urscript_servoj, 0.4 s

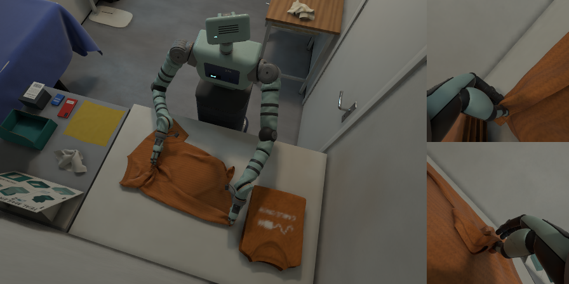R joints 21 31 -21 109 3 -57 63, 579 -216 40, 56 0 -83, 83 0 56, 18, tips 14 47 100, 17 78 105, 4 77 105. L joints 64 29 -30 43 42 -46 34, 761 255 36, 25 0 -97, -97 0 -25, 0, tips 11 -30 105, 18 -42 105, 4 -44 106. Torso joints 219. Base. Camera 950 214 1315, -40 -12 -91, -31 95 1
servoj([0.3693, 0.5452, -0.3749, 1.9033, 0.0574, -0.9874, 1.0920]) # right
rq_move(199) # right
set_thumb([0.014, 0.047, 0.100]) # right
set_index([0.017, 0.078, 0.105]) # right
set_middle([0.004, 0.077, 0.105]) # right
servoj([1.1223, 0.5069, -0.5244, 0.7566, 0.7363, -0.8040, 0.5942]) # left
rq_move(255) # left
set_thumb([0.011, -0.030, 0.105]) # left
set_index([0.018, -0.042, 0.105]) # left
set_middle([0.004, -0.044, 0.106]) # left
set_torso([0.219])
set_base([0.000, 0.000, 0.0000])

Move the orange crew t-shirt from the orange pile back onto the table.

servoj([0.3826, 0.5471, -0.3713, 1.9020, 0.0746, -0.9986, 1.0870]) # right
rq_move(204) # right
set_thumb([0.012, 0.040, 0.105]) # right
set_index([0.017, 0.069, 0.105]) # right
set_middle([0.004, 0.069, 0.105]) # right
set_thumb([0.019, -0.074, 0.077]) # left
set_index([0.013, -0.012, 0.086]) # left
set_middle([0.004, -0.027, 0.096]) # left
